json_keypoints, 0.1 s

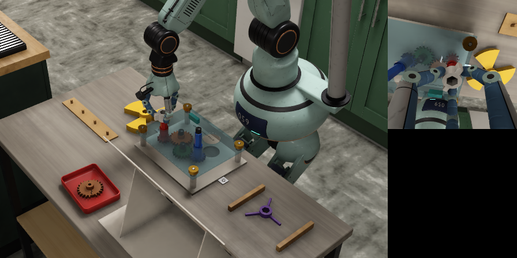R 366 -36 100, -1 0 -100, -34 -94 0, 29, tips 0 -23 146, 20 11 146, -19 11 146. Base. Camera 1171 1030 1115, -51 -59 -63, -77 64 2
{"arm": {"points": [366.5, -36.7, 220.0, 374.0, -13.1, 100.1, 357.5, -59.3, 100.0], "thumb": [0.0, -22.8, 145.8], "index": [19.6, 11.3, 145.6], "middle": [-19.3, 10.9, 145.8]}, "base": [0.0, 0.0, 0.000]}

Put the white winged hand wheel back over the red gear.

{"arm": {"points": [366.5, -36.7, 212.3, 371.6, -20.2, 92.3, 360.2, -52.2, 92.3], "thumb": [0.0, -13.2, 141.8], "index": [10.6, 2.3, 140.6], "middle": [-9.1, 3.3, 140.8]}, "base": [-0.1, -0.1, 0.000]}
